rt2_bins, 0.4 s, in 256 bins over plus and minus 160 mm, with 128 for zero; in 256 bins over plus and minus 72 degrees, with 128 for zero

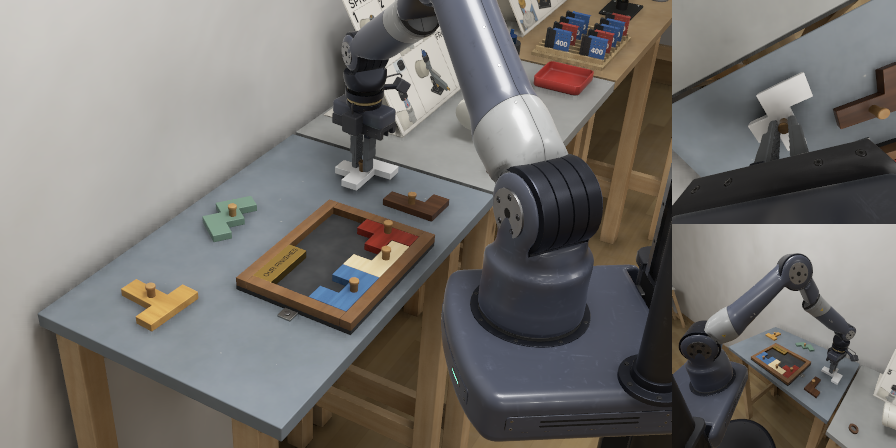R 242 -516 41, 0 0 -100, -73 68 0, 15. Base. Camera 409 981 887, -7 -83 -55, -100 7 1

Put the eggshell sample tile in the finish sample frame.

0 138 159 163 128 128 89 254 128 128 128
